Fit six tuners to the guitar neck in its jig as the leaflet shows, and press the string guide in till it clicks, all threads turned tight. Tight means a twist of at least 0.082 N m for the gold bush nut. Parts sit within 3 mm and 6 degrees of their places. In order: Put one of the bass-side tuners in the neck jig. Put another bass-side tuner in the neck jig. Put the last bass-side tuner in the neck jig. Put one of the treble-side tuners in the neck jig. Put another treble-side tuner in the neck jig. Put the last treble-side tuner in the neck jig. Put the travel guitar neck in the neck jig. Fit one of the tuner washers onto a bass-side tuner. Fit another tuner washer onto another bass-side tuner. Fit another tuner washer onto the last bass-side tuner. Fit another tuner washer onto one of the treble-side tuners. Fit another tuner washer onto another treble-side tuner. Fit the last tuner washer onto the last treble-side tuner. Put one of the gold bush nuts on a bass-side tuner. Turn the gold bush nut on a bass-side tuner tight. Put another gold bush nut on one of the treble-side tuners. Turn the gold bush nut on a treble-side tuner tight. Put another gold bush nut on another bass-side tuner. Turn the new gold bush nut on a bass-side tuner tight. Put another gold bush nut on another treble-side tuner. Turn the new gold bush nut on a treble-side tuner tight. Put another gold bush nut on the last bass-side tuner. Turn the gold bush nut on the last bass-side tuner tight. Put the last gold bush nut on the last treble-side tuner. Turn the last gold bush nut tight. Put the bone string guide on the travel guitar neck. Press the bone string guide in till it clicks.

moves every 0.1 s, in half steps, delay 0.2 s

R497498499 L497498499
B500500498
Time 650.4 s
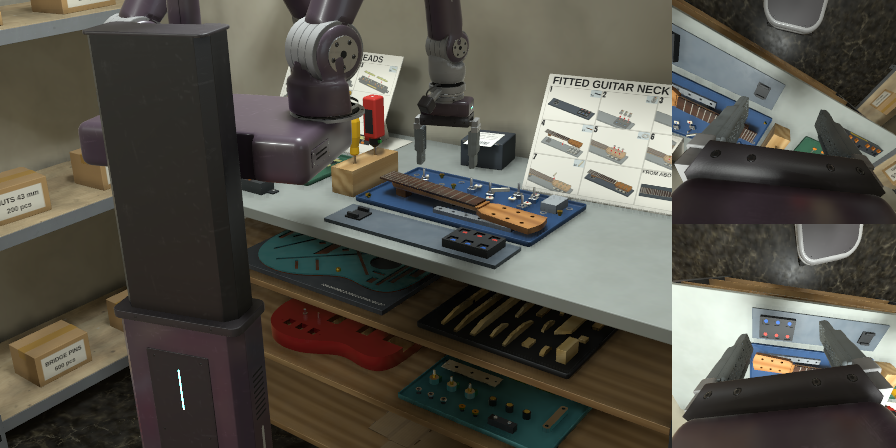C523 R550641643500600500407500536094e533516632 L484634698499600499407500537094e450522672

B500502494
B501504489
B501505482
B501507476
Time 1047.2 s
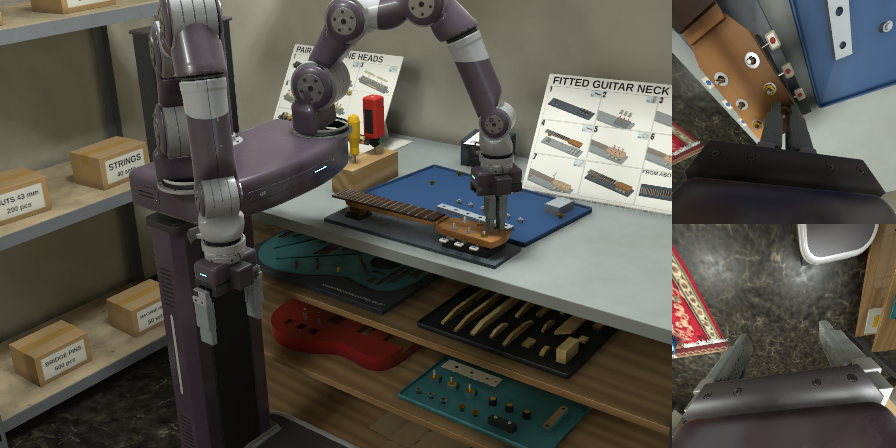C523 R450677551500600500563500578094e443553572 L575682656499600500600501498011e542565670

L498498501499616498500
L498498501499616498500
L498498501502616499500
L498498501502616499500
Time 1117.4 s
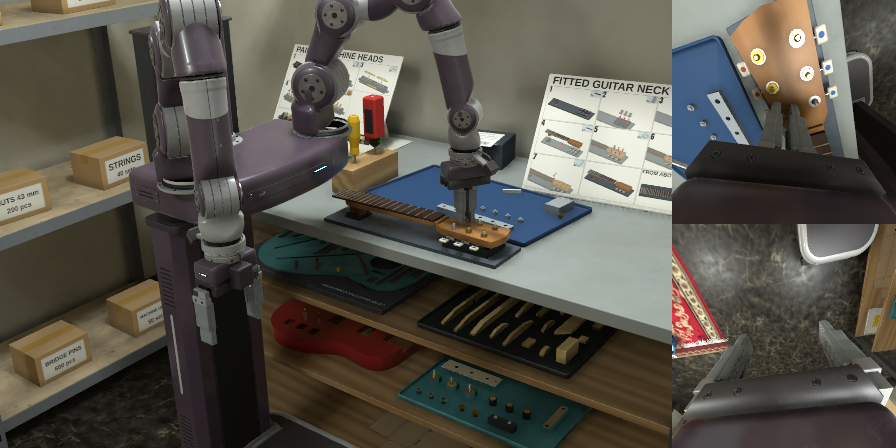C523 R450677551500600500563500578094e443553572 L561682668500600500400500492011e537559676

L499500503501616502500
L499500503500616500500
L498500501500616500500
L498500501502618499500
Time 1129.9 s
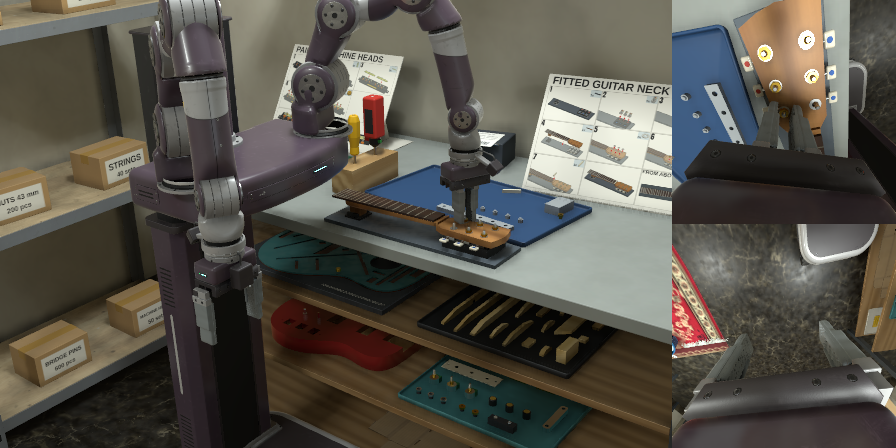C523 R450677551500600500563500578094e443553572 L561682668500600501409500459018e537559676

L498498501499500498489
hold
hold
hold
L498500501500526500500
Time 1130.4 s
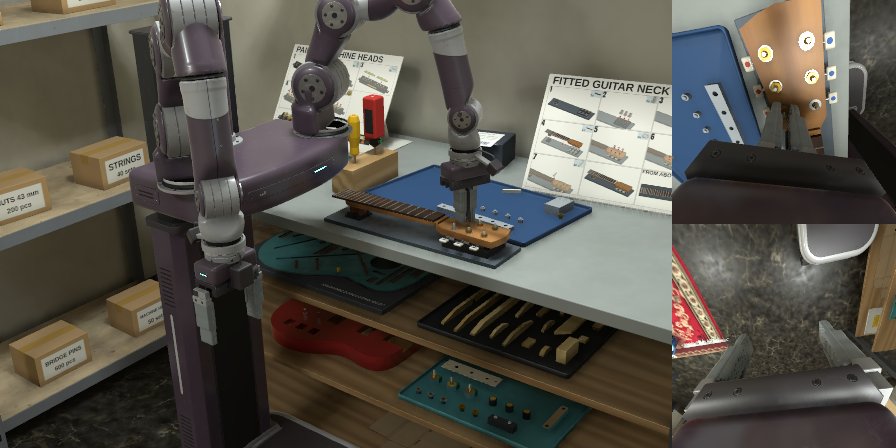C523 R450677551500600500563500578094e443553572 L561682668500600500409501459011e537559676

L498500501500574500500
L499500503501606502500
L499500503501614502500
L498500501500614500500
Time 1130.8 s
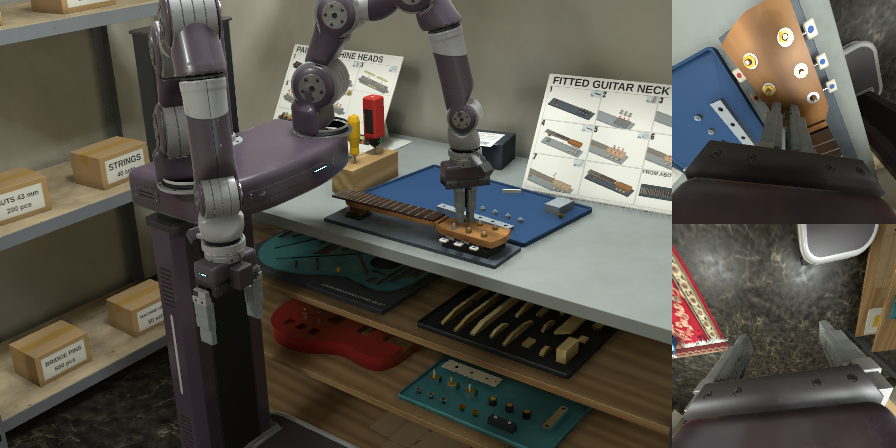C523 R450677551500600500563500578094e443553572 L561682668500600500400500505011e537559676

L498500501500616500500
L499500503500616500500
L499500503500616500500
L498500501502616499500
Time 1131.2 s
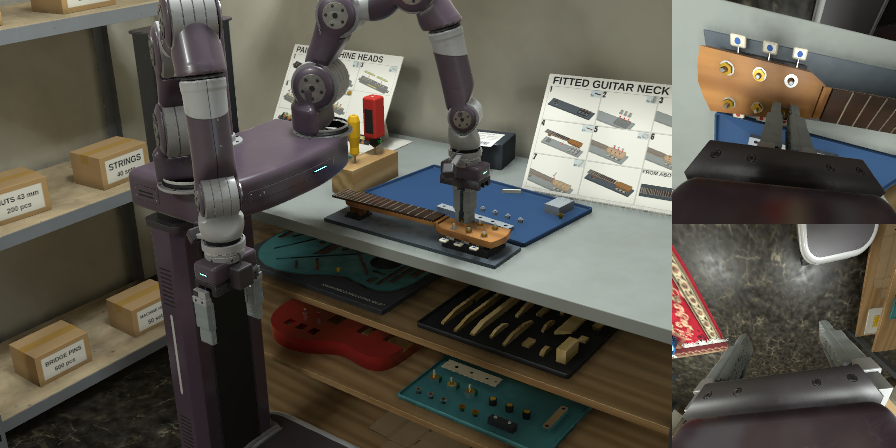C523 R450677551500600500563500578094e443553572 L561682668500600500439500579011e538559676

L500500500502616499500
L501500502502616499500
L501500502500616500500
L500500500500616500500
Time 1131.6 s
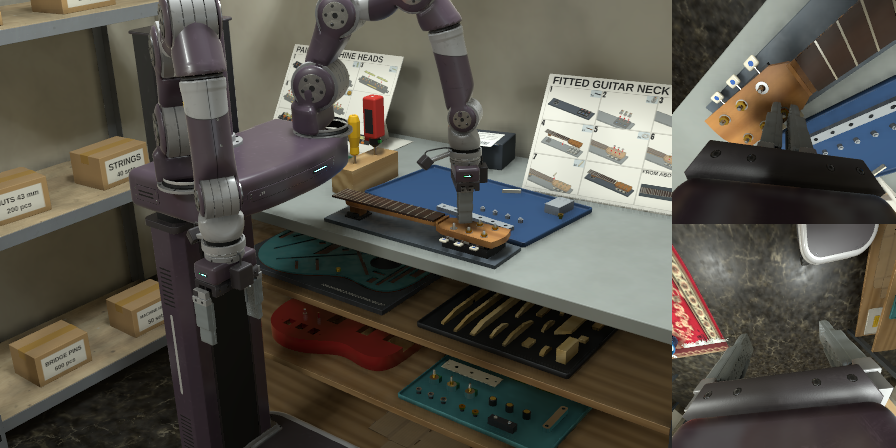C523 R450677551500600500563500578094e443553572 L561682668500600500522500598011e538559676

L500500500502616499500
L500500500502616499500
L500500500500616500500
L498500501500616500500
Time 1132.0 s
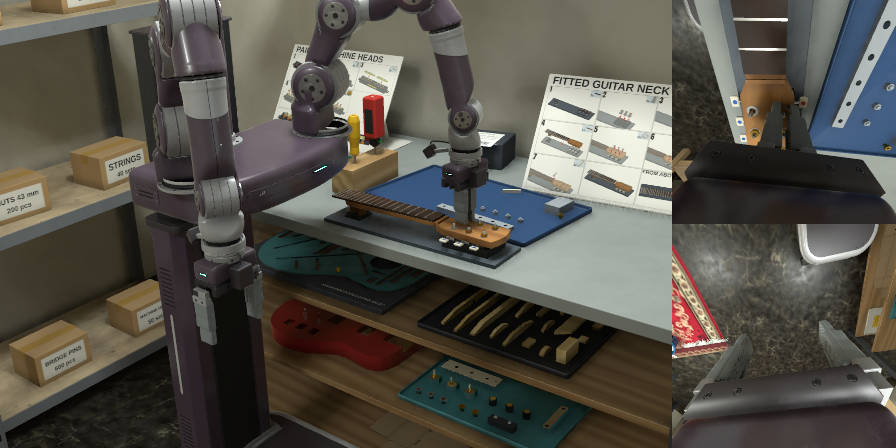C523 R450677551500600500563500578094e443553572 L561682668500600500589500546011e538559676

L498500501502616499500
L498500501502616499500
L498500501500616500500
L498500501500616500500
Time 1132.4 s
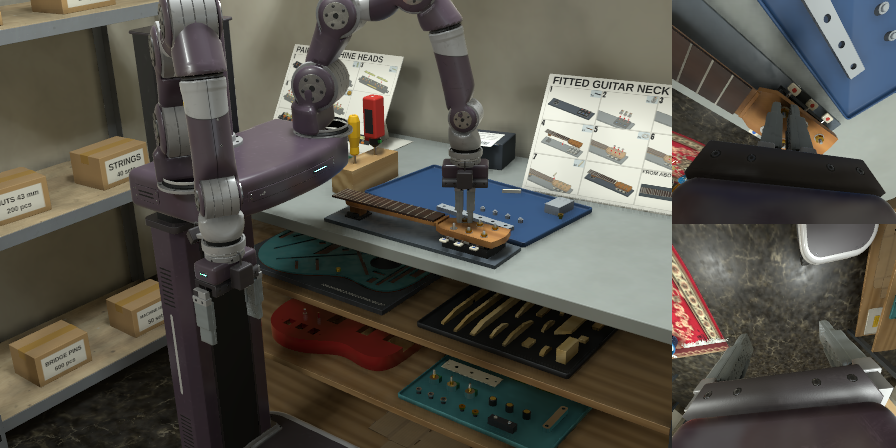C523 R450677551500600500563500578094e443553572 L561682668500600501592500462011e538559676

L498500501500616500500
L498500501500616500500
L498500501500616500500
L498498501500590500500
